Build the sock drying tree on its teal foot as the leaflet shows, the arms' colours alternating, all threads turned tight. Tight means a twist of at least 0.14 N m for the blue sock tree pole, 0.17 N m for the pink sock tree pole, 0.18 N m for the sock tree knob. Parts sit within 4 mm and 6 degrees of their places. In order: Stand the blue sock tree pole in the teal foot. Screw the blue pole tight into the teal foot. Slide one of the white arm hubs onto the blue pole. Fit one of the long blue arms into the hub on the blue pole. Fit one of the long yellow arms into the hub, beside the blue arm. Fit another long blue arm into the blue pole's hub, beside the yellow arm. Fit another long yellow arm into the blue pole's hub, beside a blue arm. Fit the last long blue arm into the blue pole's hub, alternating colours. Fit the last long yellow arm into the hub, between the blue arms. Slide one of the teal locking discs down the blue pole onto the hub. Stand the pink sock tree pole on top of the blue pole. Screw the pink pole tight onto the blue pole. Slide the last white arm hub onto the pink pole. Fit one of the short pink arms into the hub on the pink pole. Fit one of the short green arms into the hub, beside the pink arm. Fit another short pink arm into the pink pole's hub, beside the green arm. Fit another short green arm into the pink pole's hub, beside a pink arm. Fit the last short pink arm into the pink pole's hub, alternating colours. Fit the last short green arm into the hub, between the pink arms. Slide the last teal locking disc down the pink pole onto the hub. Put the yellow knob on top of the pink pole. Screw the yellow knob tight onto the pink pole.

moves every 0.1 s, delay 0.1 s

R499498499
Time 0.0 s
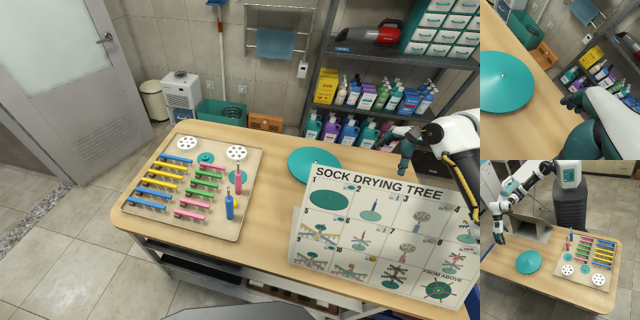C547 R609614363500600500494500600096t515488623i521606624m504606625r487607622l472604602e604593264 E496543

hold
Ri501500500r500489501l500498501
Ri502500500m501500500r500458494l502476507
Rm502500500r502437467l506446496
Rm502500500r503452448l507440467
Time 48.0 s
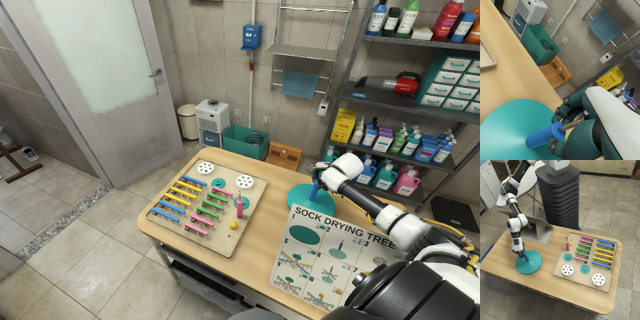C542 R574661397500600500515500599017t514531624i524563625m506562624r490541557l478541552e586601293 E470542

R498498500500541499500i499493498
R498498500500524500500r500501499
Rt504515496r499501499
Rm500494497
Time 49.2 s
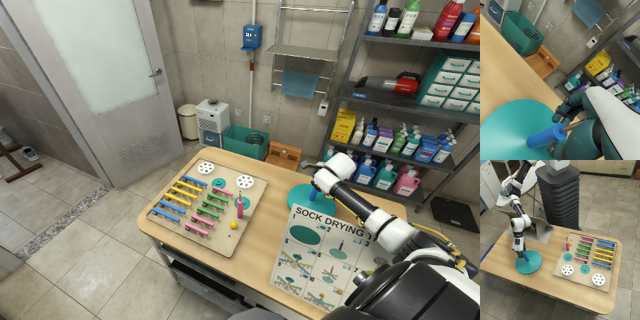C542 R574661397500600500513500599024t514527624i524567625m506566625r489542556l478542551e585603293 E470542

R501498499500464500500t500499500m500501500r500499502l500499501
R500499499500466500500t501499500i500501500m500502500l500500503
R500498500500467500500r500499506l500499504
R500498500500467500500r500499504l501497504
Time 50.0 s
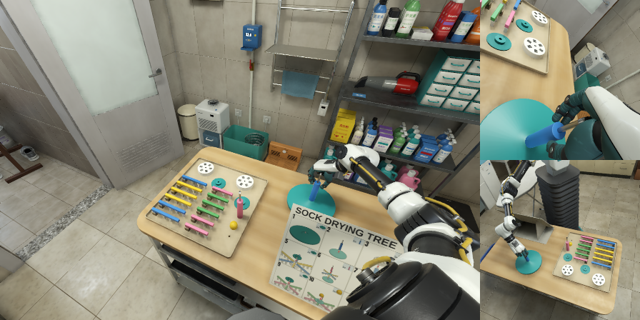C542 R574661397500600500430500571026t515526624i524567625m506567625r490541562l478539558e586593302 E470542

R499498498500471499500r500500502
R497497498500477500500r500500502
Rr500500502
hold
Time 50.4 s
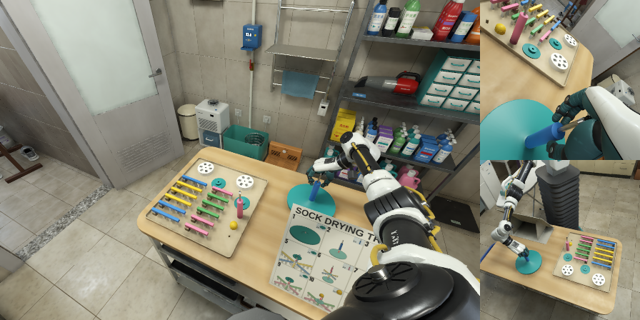C542 R574661397499600501410499544026t515526624i524567625m506568625r490541565l479539560e575593314 E470542

hold
hold
hold
Rt500504500i500496500m500496500
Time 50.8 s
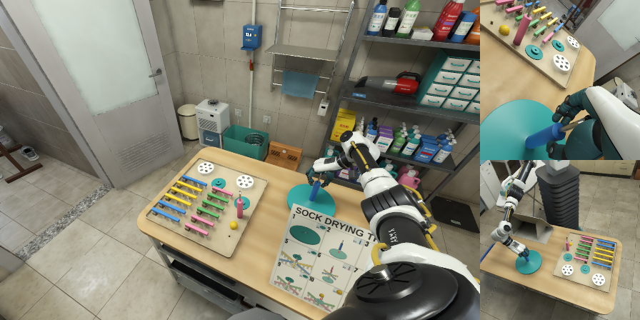C542 R574661397499600500410499544027t515526624i524567625m506568625r490541566l479539560e574593315 E470542

R499498498
R499498498500501500500t500504500i500496500
R499498498500504500500i499500500m500501500
R499498498500511499500t501512497i499496499m500497499r500500498l500500498
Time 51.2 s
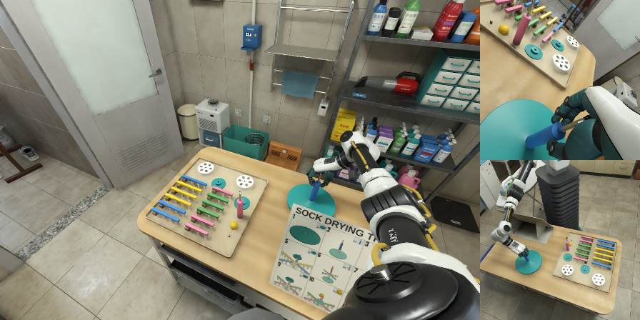C542 R574661397499600500410499544021t515528624i524564625m506564625r490541566l479539560e574593315 E470542

R499498498500519499500t502521493i499492497m500493497r500500497
R499498498500526500500t503522493i499490497m500492497r500500497l501500497
R499497498500531500500i499489497m500492497r500500497
R499497498501534500500t503519494r500500497l501501497
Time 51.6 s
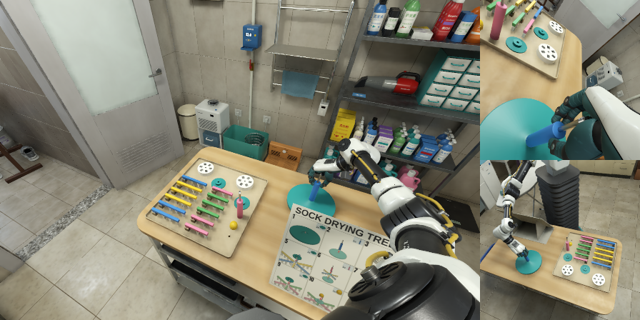C542 R574661397500600499429501570017t514531624i524564625m506563624r490540562l479539557e584594304 E470542

R498498499501534500500t503517495i498490497r500500497
R498498499501533500500t503515495i498491497m500494498r500501497l500500498
R498498499500533500500t504514496i498492498r500501497l500500498
R498497499500534500500t504513496i499493498m500496498l500500498
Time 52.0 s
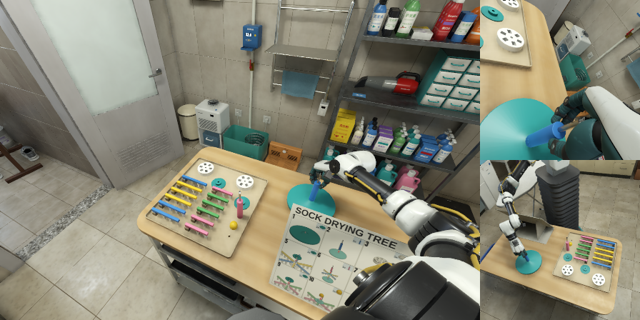C542 R574661397500600500461500592017t514531624i524563625m506562624r490541559l479540554e590593297 E470542

R498497499500536500500t504512497r500501498l500501498
R498498500501537500500t504511497m500496499r500501498
R498498500501541500500i498494498l500501499
R498498500500548500500t504511497r500501499l500501499
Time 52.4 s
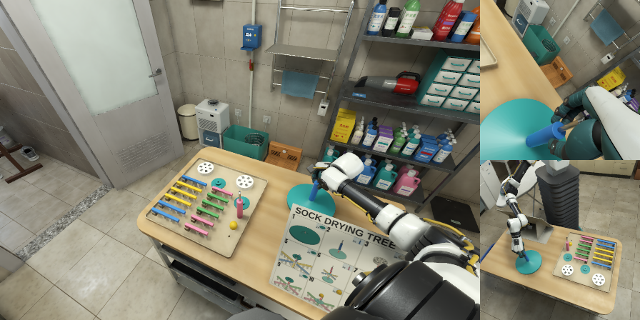C542 R574661396500600500507500600018t514530624i524563625m506563624r490542557l478541552e588599293 E470542

R498497500500542499500
R498497500500526499500t503510497
hold
Rt504510497
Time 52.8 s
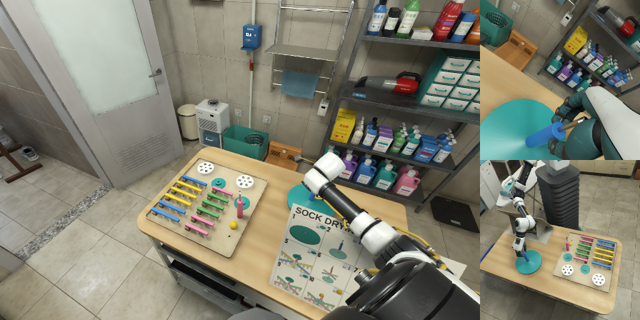C542 R574661396500600501550499587018t514530624i523564625m506563625r490543556l478542551e578609294 E470542

Rt504511497
Rt503509498i500495499m500497499
R498497500499497500500t501503500i500498500m500499500
R498498500499491500500t500499500i500501500m500501500
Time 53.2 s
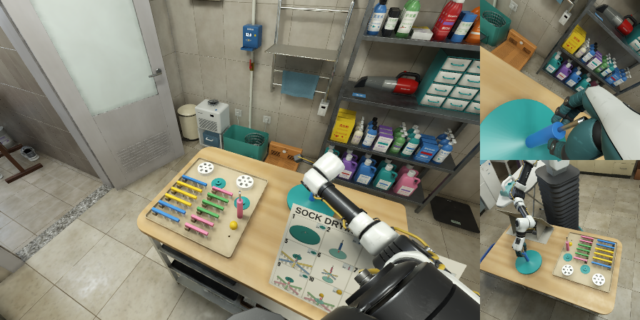C542 R574661396500600501550499587018t514530624i524564625m506563625r490543556l478542551e578609294 E470542

R498498500500474500500t500497500i499503500m500503500
R499498499500458500500t500497500i500503500m500503500
R500498499500454500500t500498500i500502500
R501498499500459500500
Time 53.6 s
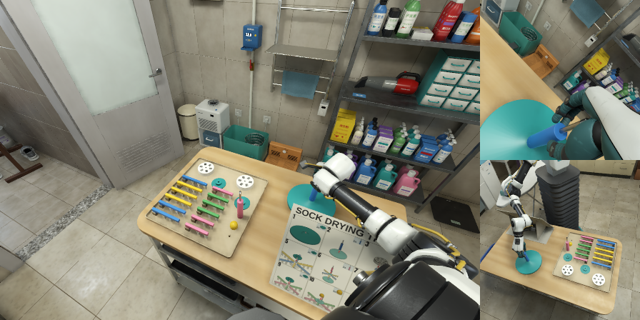C542 R574661397500600500514500599025t514527624i523567626m506566625r490543556l478542551e585603293 E470542

R501498500500464500500r500500501l500500501
R501498500500466500500m500501500r500500503
R500498500500467500500t501499500r500499503l501498505
R500498499500467500500i500501500m500501500r500498506l500499503
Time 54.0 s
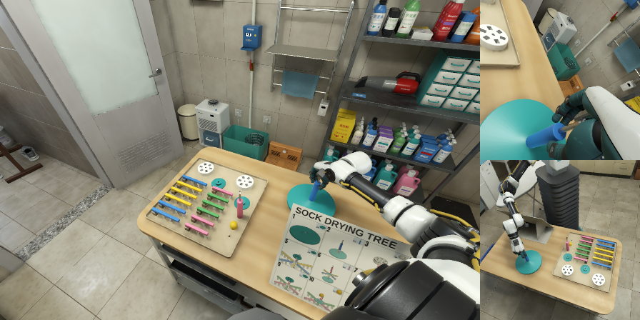C542 R574661397500600500466500594026t514526624i523567625m506567625r490543558l478541552e590594295 E470542

R499498499500467500500r500499504l501498504
R499497499500468500500r499500504l501498503
R498498499500470501500r500500502l501499504
R498498499500471500500r500500502l500500502
